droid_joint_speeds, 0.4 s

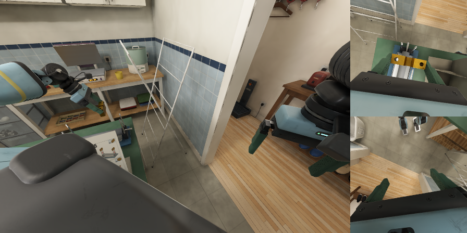R joints 101 29 -62 116 -76 115 -90, 347 -116 1193, 0 0 -100, 0 100 0, 110. L joints 51 100 -46 85 -57 69 -59, 375 615 1087, 37 -31 -88, -65 -76 0, 82. Torso joints 506. Base. Head 27 40. Camera 105 39 1441, 68 35 -64, 45 -89 0

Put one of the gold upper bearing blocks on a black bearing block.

[0.00, 0.00, 0.00, 0.01, 0.00, 0.00, 0.00, 0.00, -0.08, -0.27, 0.08, -0.01, -0.24, -0.07, 0.10, 0.37, 0.000, 0.000, 0.000, 0.000, 0.00, 0.00]
